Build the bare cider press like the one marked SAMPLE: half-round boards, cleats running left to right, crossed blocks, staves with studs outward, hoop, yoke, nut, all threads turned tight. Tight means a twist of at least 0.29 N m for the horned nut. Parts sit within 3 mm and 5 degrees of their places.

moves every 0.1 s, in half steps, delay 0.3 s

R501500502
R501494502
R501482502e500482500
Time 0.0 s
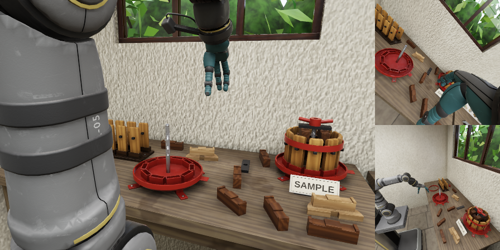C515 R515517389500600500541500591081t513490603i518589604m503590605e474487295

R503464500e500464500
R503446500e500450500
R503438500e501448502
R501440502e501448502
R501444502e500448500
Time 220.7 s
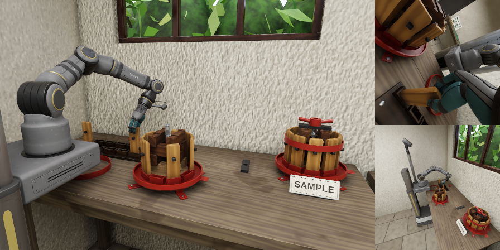C515 R442578514468594512466501406011t512525604i520549605m505549606e402504494

R502460499
R508440493500498497500
R517428486502494496500
R541412467502484490500
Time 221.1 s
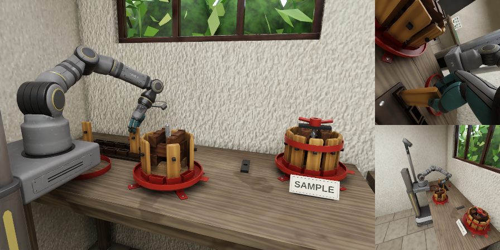C515 R442577514468594512466500406009t512527604i521548605m505549605e402503494

R562398449504474483500
R581388432506466479500
R591386421506462479500
R598390415506458482500
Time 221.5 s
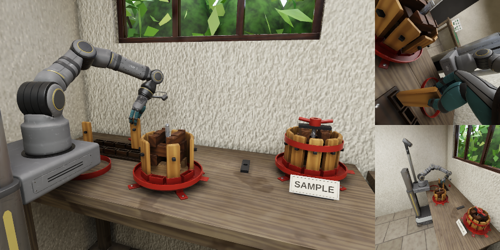C515 R443568513470595512468502405009t512527604i520548605m505549605e401497491

R603394408503456485500
R605404401498454489500
R607414394493454492500
R603432390488452495500
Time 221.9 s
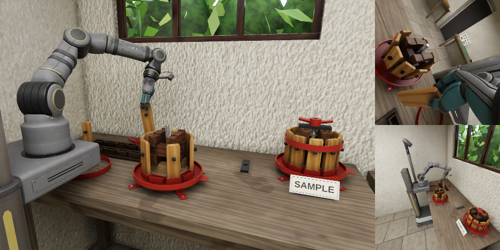C515 R459546499479597510491508401009t512527604i520548605m504549605e401487483

R599452388485452497500
R589476389482454500500
R581498392480456501500
R569520403480458504500
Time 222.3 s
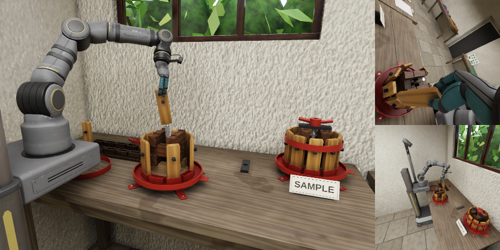C515 R478531481483598503519506402009t512527604i520548605m504549605e405482476

R560538414481458506500
R549560428485460507500
R541576441489460509500
R533590456494462511500
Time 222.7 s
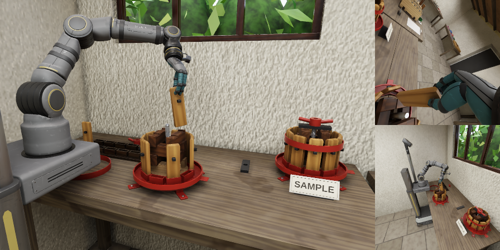C515 R492529462483598487544496410009t512527604i520548605m504549605e410480472

R528600471496466511500
R519610486500468513500
R511612498502472511500
R499596508504478510500i497488495m500490495
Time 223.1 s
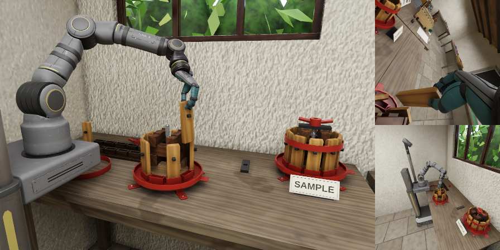C515 R500540450482595476564493424009t512527604i520548605m504549605e413481472

R490570516502486506500
R489538515
hold
hold
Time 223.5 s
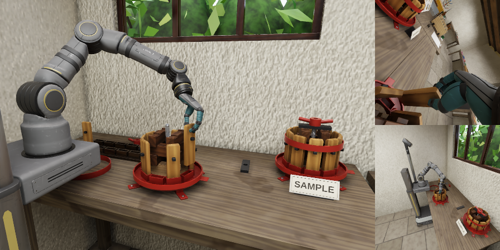C515 R502559448479594473577498436009t512527604i520548605m505549605e417485474

hold
hold
R498502501502502499500
R495506504503504497500
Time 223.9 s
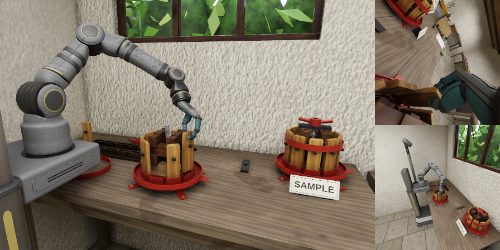C515 R501564450479594473579500438009t512527604i519548605m505548605e417486475

R494508505
R494510505503504497500
R497512505
R500512503
R501514502
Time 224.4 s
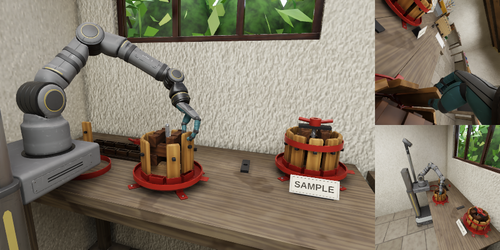C515 R500565451480594474577500437009t512527604i519548605m505548605e417486475

R500512500
R500514500
R500512500
R500514500
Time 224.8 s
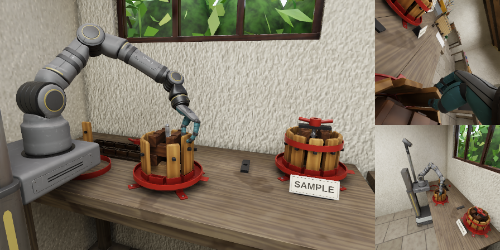C515 R500568451480595475577500436009t512527604i519548605m505548605e417487476

R500514500
R500514500
R500514500
R500514500
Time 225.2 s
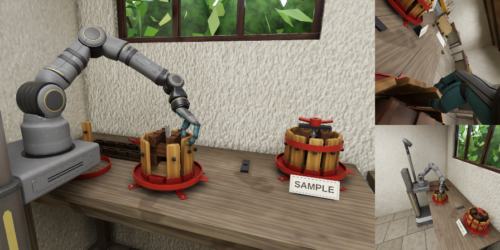C515 R500570451480595475577500436009t512527604i519548605m505548605e418488477

R500510500
R500506500
hold
hold
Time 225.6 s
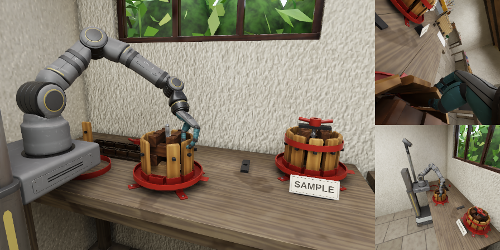C515 R500573451480595475577500436009t512527604i519548605m505548605e419489477

Rt501511497i499493498m500495498
R501498502t500501500i500499500m500499500
Rt500499500i500501500m500501500
Rt500499500i500502500m500502500
R500500500t500499500i500502500m500502500
R500496500t500498500i500503500m500503500
R500480500t501495500i500507500m500506500
R500458500t501497500
R498440504500498500500t501499500
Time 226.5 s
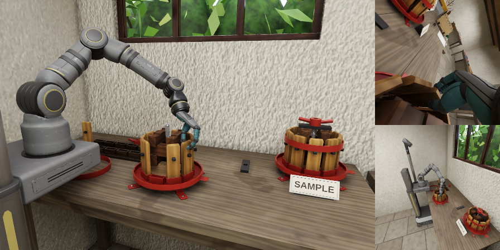C515 R500573451480595475577500436013t512524605i520550606m505550605e419489478

R496434511501496502500
R490438528501492502500t500498500i500503500m500503500
R484446546503486503500
R477458559501480504500
